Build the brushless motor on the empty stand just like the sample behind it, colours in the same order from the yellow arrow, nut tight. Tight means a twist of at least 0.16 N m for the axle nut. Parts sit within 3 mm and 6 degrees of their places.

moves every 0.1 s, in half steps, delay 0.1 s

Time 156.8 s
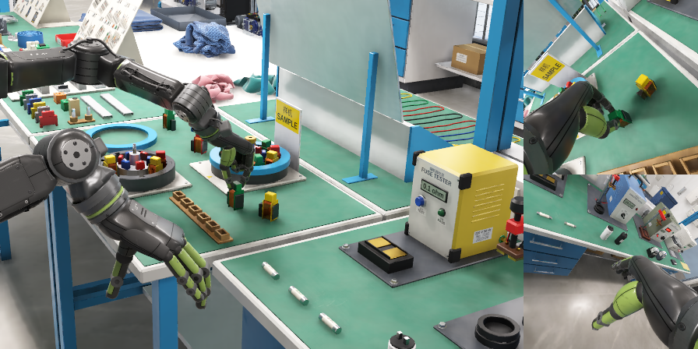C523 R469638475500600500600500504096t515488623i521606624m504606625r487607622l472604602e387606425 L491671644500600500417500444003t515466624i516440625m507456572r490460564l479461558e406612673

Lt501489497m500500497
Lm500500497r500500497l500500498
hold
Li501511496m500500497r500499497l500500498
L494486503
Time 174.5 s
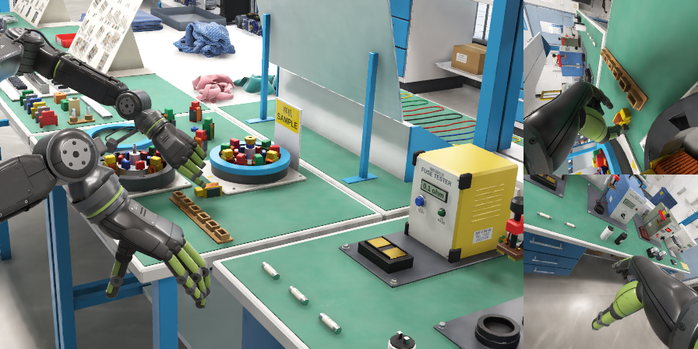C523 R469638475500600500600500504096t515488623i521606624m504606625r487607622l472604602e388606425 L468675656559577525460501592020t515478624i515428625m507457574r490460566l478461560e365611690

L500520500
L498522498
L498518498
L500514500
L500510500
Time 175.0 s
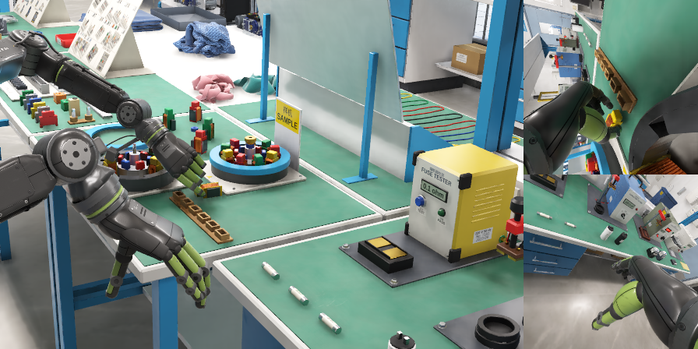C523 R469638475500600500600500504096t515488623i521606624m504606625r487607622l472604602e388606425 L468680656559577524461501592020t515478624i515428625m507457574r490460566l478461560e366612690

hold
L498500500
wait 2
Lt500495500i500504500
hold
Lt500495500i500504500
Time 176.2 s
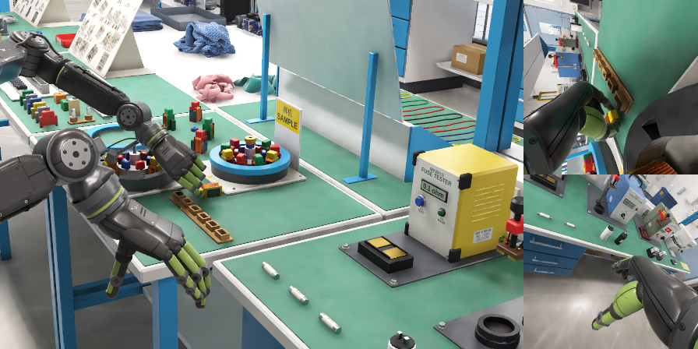C523 R469638475500600500600500504096t515488623i521606624m504606625r487607622l472604602e388606425 L468682656559577525461501592010t515471624i515435625m507457574r490460566l478461560e367613690

Lt500497499i500503499
Lt501491497i501508497m500500498r500499498l501500498
Lt502484496i502511496m500500497r500500497
Li502512496l501499497
Lt501486496m500500497r500500497
L500494500i502513496m500500497r500500497l501499497
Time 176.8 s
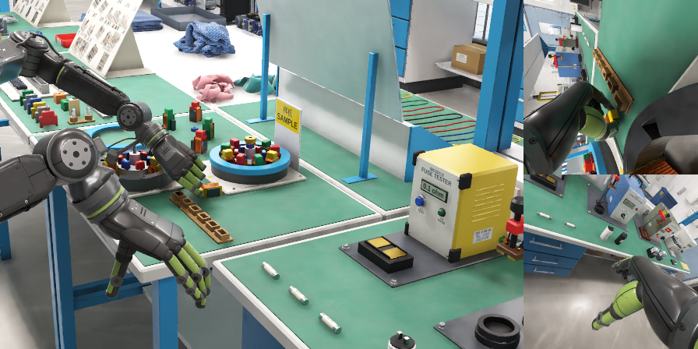C523 R469638475500600500600500504096t515488623i521606624m504606625r487607622l472604602e388606425 L468682656559577525461501592007t515469624i515437625m507457571r490460564l479461557e367613690

L500486500m500500497r500500497
L500470500m500500497r500500497l500500498
L498456498m500500497r500500497l500500498
L498444498
L498434498m500500497r500499498l500499498
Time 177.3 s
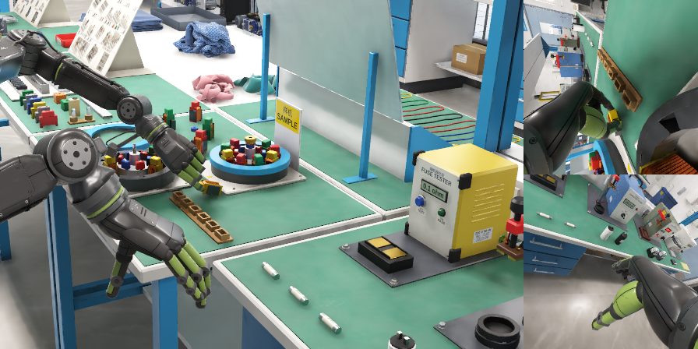C523 R469638475500600500600500504096t515488623i521606624m504606625r487607622l472604602e388606425 L468676656559577525461501592007t515469624i515437625m507456567r490460559l479460554e365611690

L498444500
L500472500
Lm500499498r500499499l500499499
L500498500
hold
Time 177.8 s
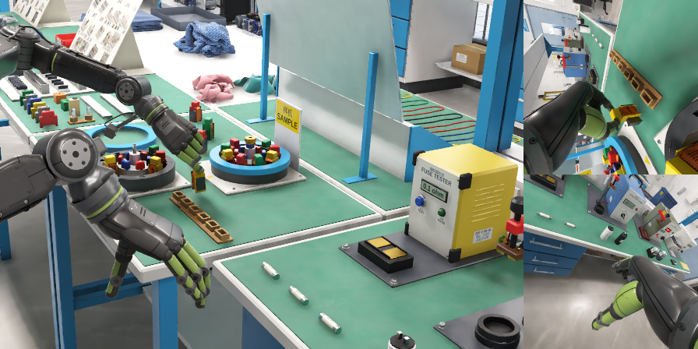C523 R469638475500600500600500504096t515488623i521606624m504606625r487607622l472604602e388606425 L468666656559577525461501592007t516469624i515437625m507456564r490459557l478459552e363609690

L498490500r499499499
L498480500
L498466500
L498452500
L491450509498502504500
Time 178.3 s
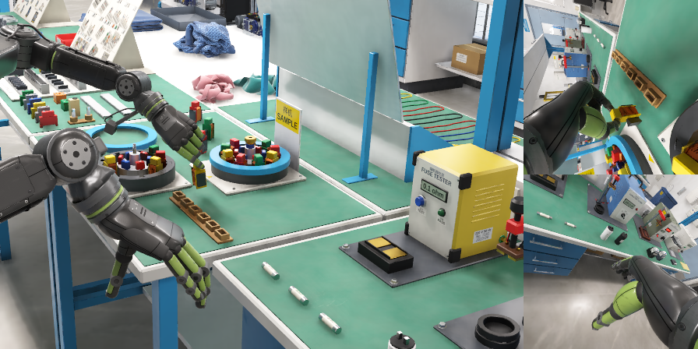C523 R469638475500600500600500504096t515488623i521606624m504606625r487607622l472604602e388606425 L468663656559577525461500592008t516469624i515437625m507455563r490458556l478458551e362609690

L476462524495508513500
L462468542492514519500
L451462553490516525500
L444458560491518529500
L442458562491520531500
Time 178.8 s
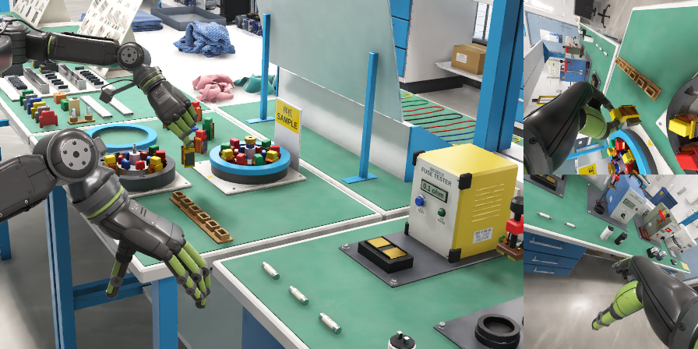C523 R469638475500600500600500504096t515488623i521606624m504606625r487607622l472604602e388606425 L459652666548586515471500596008t516469624i515437625m507455563r490458556l478458551e357606690

L442462560491520531500
Re500502500 L444470560493520531500e518486500
L444478562495518533500
L444488562495518533500
L444498560497520534500
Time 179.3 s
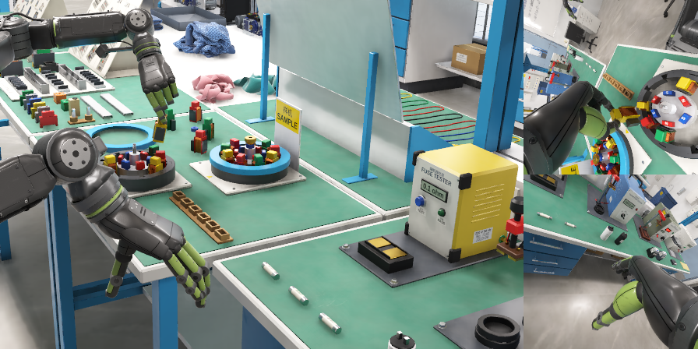C523 R469638475500600500600500504096t515488623i521606624m504606625r487607622l472604602e388606425 L445644681527596504487500599008t515469624i515437625m507455563r490458556l478458551e360604690

L444504560499520534500
L453516551499516528500
L465530536500510522500
L480528518501506514500
L491514507
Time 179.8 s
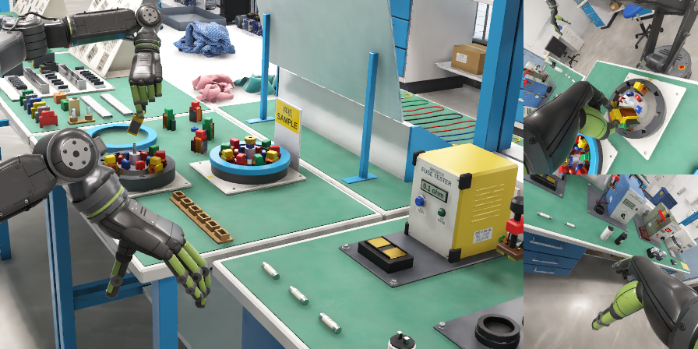C523 R469638475500600500600500504096t515488623i521606624m504606625r487607622l472604602e388606425 L432648695503600499502501600008t515469624i515437625m507455563r490458556l478458551e368604690

hold
hold
hold
L498504498501500490500
L494512499500500478500
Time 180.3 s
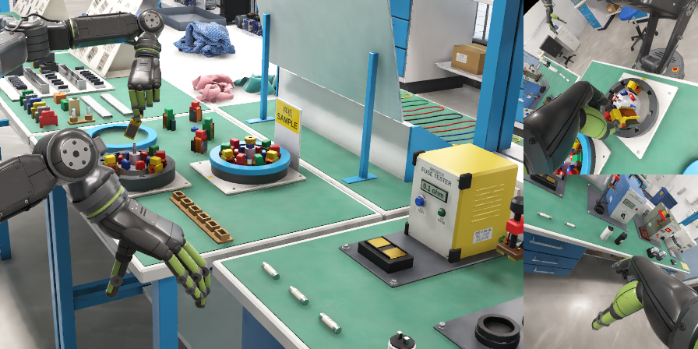C523 R469638475500600500600500504096t515488623i521606624m504606625r487607622l472604602e388606425 L431650696501600500503500600008t515469624i515437625m507455563r490458556l478458551e369604689

L492514499499500472500
L492514499499500470500
L492516499499500470500
L492518499499498472500
L494520499499498472500
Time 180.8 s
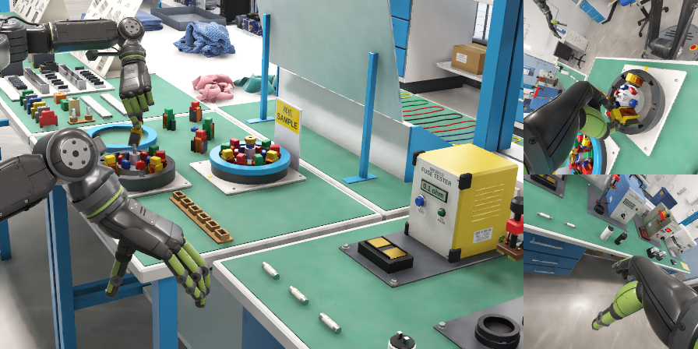C523 R469638475500600500600500504096t515488623i521606624m504606625r487607622l472604602e388606425 L431655696527596499503501600008t515469624i515437625m507455563r490458556l478458551e356606691

L494518499499500474500
L496510498500500484500
L498502498499500494500
L500498498
hold
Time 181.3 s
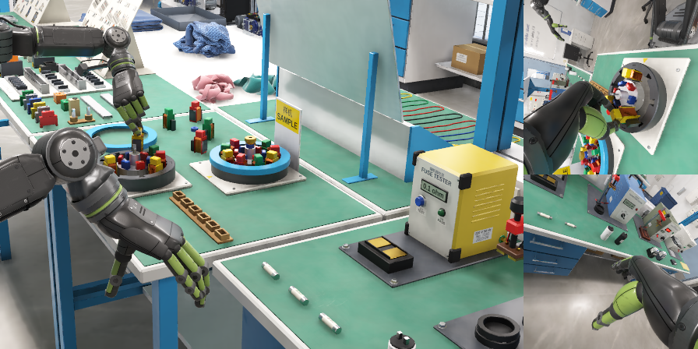C523 R469638475500600500600500504096t515488623i521606624m504606625r487607622l472604602e388606425 L430658695541591498503501600008t515469624i515437625m507455563r490458556l478458551e348607690

hold
hold
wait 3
L500496498499500494500
L500498498499500490500
L498502498499500492500
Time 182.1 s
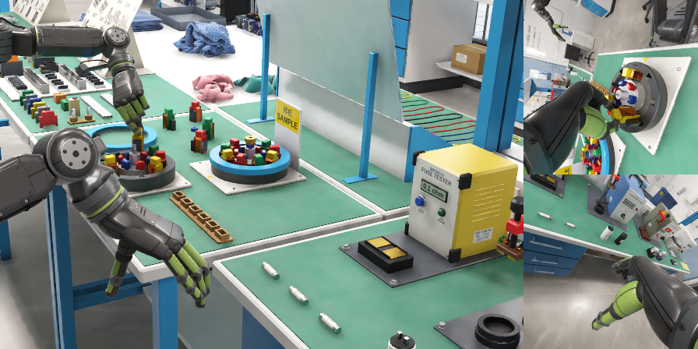C523 R469638475500600500600500504096t515488623i521606624m504606625r487607622l472604602e388606425 L430658695543590497503502600008t515469624i515437625m507455563r490458556l478458551e348607690

L498506498
L500510498
L502516500
L502524500
L498534500
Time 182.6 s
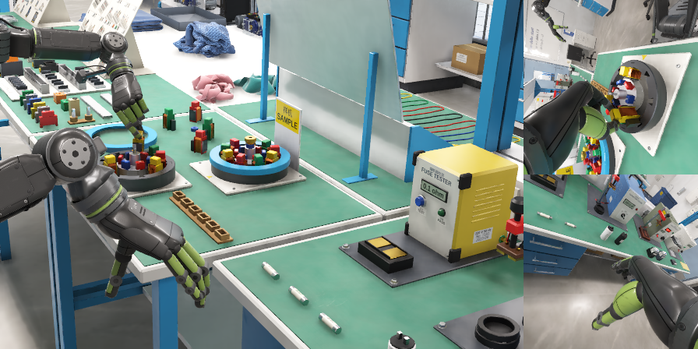C523 R469638475500600500600500504096t515488623i521606624m504606625r487607622l472604602e388606425 L431661695546589497503502600007t514468624i515436625m507455563r490458556l478458551e347607690

L500532500
L500524500
L498512498
L498502498
hold
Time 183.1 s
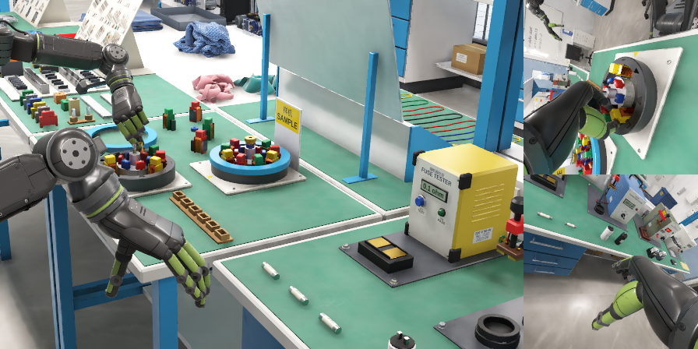C523 R469638475500600500600500504096t515488623i521606624m504606625r487607622l472604602e388606425 L430668695546589497503502600007t515468624i515437625m507455563r490458556l478458551e348607690

hold
L502498498t501491497i502510497
L502496498t500497499i500504499
L502492498t500501500i500499500
L502482498t500503500i500496500
L504464496500496500500t500503500i500496500
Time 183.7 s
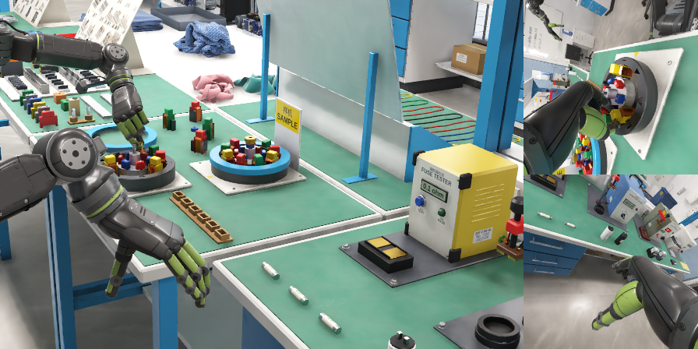C523 R469638475500600500600500504096t515488623i521606624m504606625r487607622l472604602e388606425 L430667695545589497503502600010t515470624i515435625m507455563r490458556l478458551e348607690

L507450489500488502500i500497500
L518450476501472506500t500503500m500501503r500501502l500501502
L532458463499454510500m500501507r500501504l501502503
L540466454497442510500t500502500m500502507l501502506e478502496
Re500498500 L541472452495438511500i500499500m499500506r500501506l500500504e486504497
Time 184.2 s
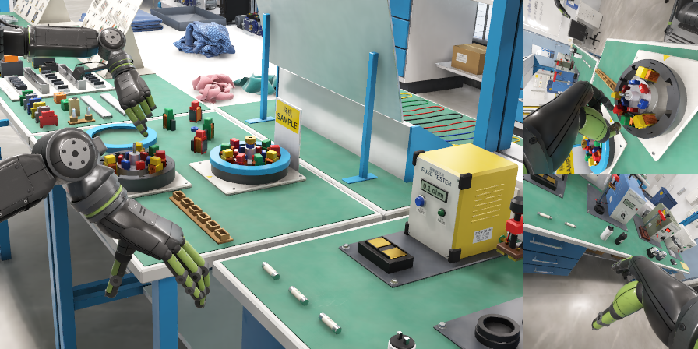C523 R469638475500600500600500504096t515488623i521606624m504606625r487607622l472604602e388606425 L435656689540592508477502597015t515474624i515432625m507457567r490459559l478460553e343606689

L541476452493438511500m499500502l500500503
L542476454493438511500m500500502r500501505l500500502
L542478454491438511500m500500502r500500502
L544478453491438509500r500500502l500500501
L544478453489438507500m500500502l500500501
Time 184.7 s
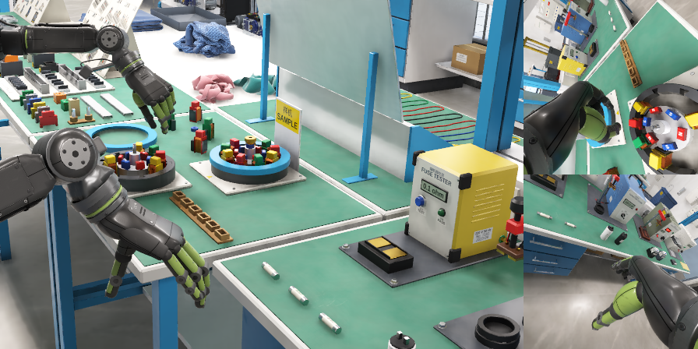C523 R469638475500600500600500504096t515488623i521606624m504606625r487607622l472604602e388606425 L445650677520596521428501569016t515475624i515431625m506457572r490460565l478460558e344606690

L542478456488438505500m500499502
L540476458488438503500e553492503
Re498494500 L542476456488438503500l501501501e562486502
L542478458486438501500e570486497
L542480458486436501500e576490494
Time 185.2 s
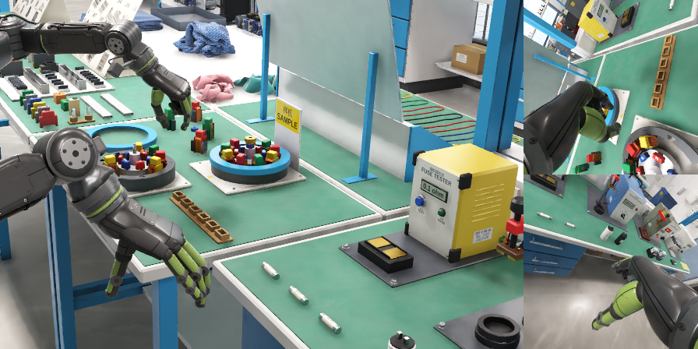C523 R469638475500600500600500504096t515488623i521606624m504606625r487607622l472604602e387605425 L456645665504598518402501519016t515475624i515431625m506456574r490460566l478461559e358605690

L540478458486436499500e579488490
L538476456488438499500
L538476458488438497500
L538480458487440495500
L534482462489444493500
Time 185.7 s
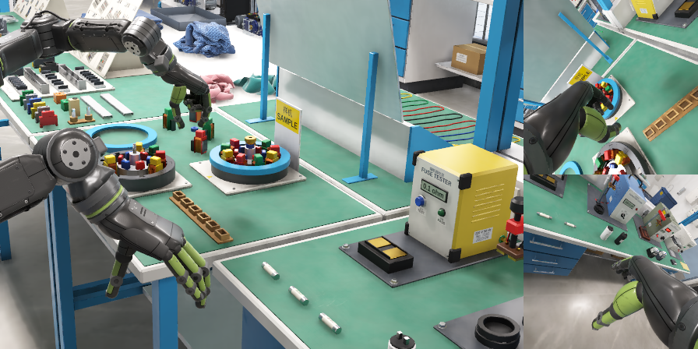C523 R469638475500600500600500504096t515488623i521606624m504606625r487607622l472604602e388606425 L466639653498600506408500462016t515475624i515431625m506456574r490460566l479461560e379601687

L527484469491454495500
L514488482496472496500
L503494494
hold
hold
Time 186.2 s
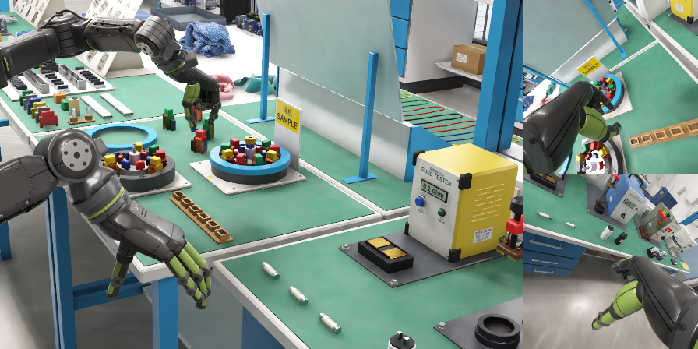C523 R469638475500600500600500504096t515488623i521606624m504606625r487607622l472604602e388606425 L471637648500600501422501438016t515475624i515431625m506456574r490460566l479461560e392600682

hold
hold
L496500502
hold
hold
hold
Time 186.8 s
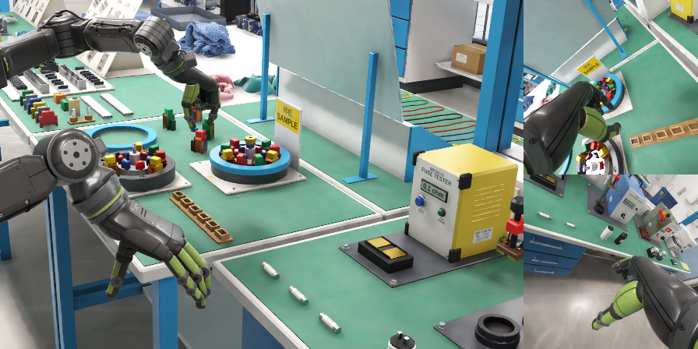C523 R469638475500600500600500504096t515488623i521606624m504606625r487607622l472604602e388606425 L471637648500600501422501438016t515475624i515431625m506456574r490460566l479461560e392600682

B500502501
B502509505
B504518510
B505528515
L499502512498500500500 B506538520
B507546524
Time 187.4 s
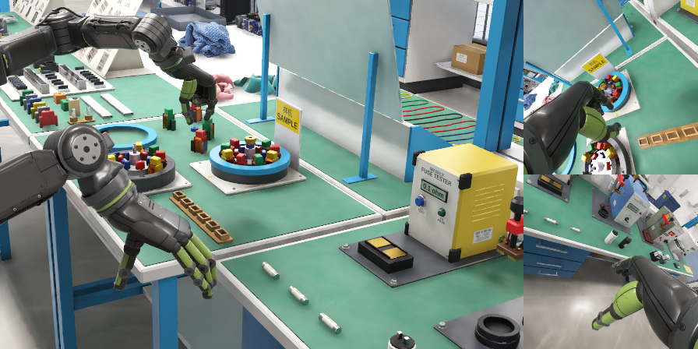C523 R471639484500600501600500506096t515488623i521606624m504606625r487607622l472604602e391606433 L469637657500600501423501436016t515475624i515431625m506456574r490460566l479461560e388600690

L496500504 B509553527
B510558530
B510562533
B509564534
B510566535
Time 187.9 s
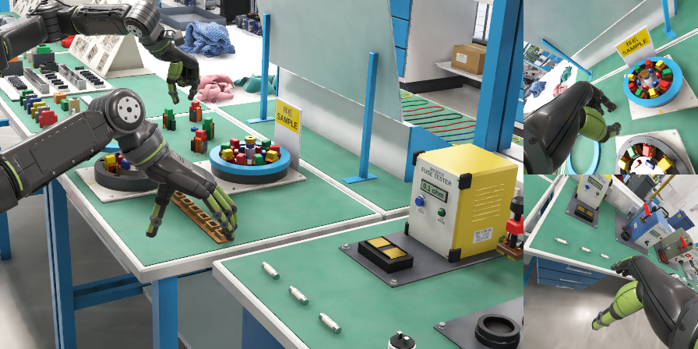C523 R476638527500600500599500517096t515488623i521606624m504606625r487607622l472604602e402606466 L456637699500600501430500428016t515475624i515431625m506456574r490460566l479461560e372600722

B510565535
B510564534
B509561532
B509556530
B508549526
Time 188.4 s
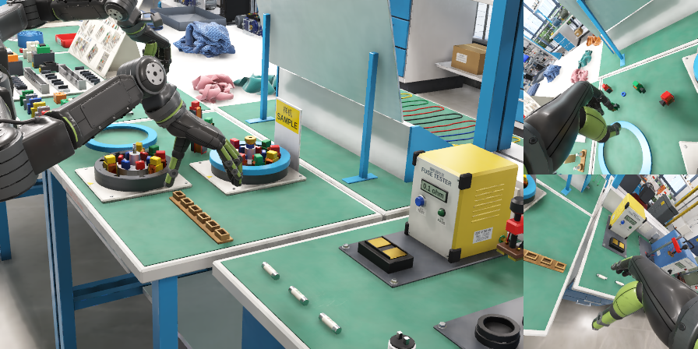C523 R476638578500600500596500529096t515488623i521606624m504606625r487607622l472604602e411606508 L434637745500600500440500420016t515475624i515431625m506456574r490460566l479461560e349600757

B507542522
B506534518
B505525513
B503515508
hold
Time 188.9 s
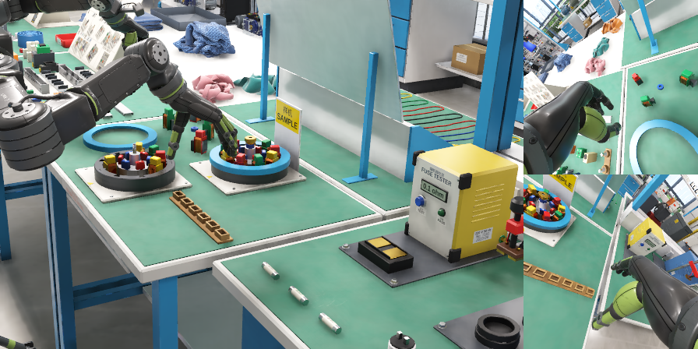C523 R473638609500600500593500537096t515488623i521606624m504606625r487607622l472604602e413606533 L418637773500600500447500415016t515475624i515431625m506456574r490460566l479461560e332600778

hold
hold
hold
hold
hold
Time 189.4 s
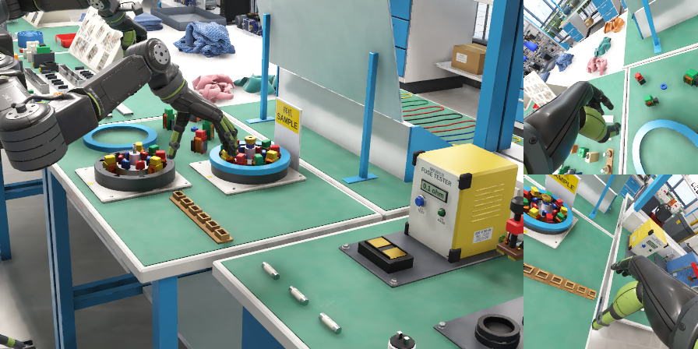C523 R473638609500600501593500537096t515488623i521606624m504606625r487607622l472604602e414606535 L417637773500600501447501415016t515475624i515431625m506456574r490460566l479461560e331600779

hold
hold
hold
L515508509t501502500i500499500
L534520521
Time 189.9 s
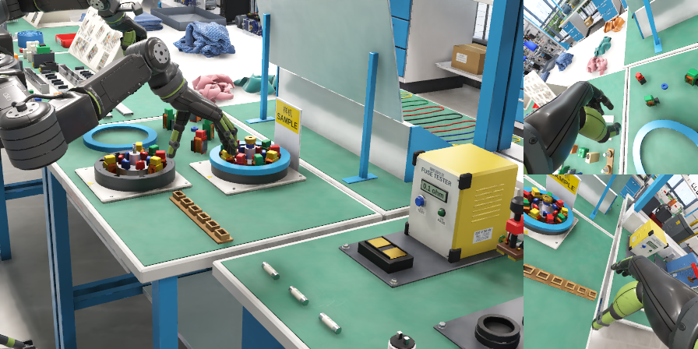C523 R473638610500600500593500537096t515488623i521606624m504606625r487607622l472604602e414606535 L417637774500600501447501415016t515475624i515431625m506456574r490460566l479461560e331600779

L555534531
L570542537500498500500
L574546541
L574546541e566512481
Re500500500 L575544543
